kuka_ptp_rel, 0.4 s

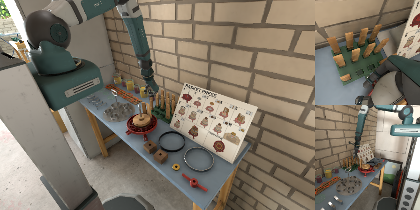R joints -8 67 99 6 79, 541 100 1003, -8 59 -81, 34 -75 -57, 10, tips 15 29 124, 15 65 126, 7 43 74. Torso joints 989. Base. Camera -139 -568 1535, 63 55 -55, 62 -78 -7

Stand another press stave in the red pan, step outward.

PTP_REL {A1 -0.63, A2 1.94, A3 1.38, A4 -18.04, A5 -27.29}
GRIP(10.5)
